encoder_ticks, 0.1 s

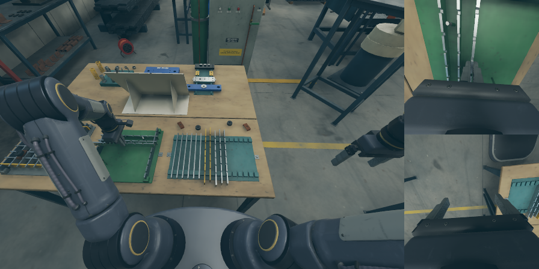R joints 21 -1 -19 98 -17 70 -36, 294 -488 259, 0 0 -100, 0 100 0, 110. L joints 7 37 -25 91 -4 46 66, 467 409 73, 0 0 -100, -100 0 0, 5. Torso joints 522. Base. Camera 46 2 723, 60 2 -80, 3 -100 0
2290,2036,1837,3165,1860,2850,1639,110,2129,2468,1760,3082,2001,2569,2801,5,522,0,0,2048

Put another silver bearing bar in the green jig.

2290,2036,1837,3165,1860,2850,1638,110,2135,2481,1763,3085,2004,2553,2799,0,522,0,0,2048
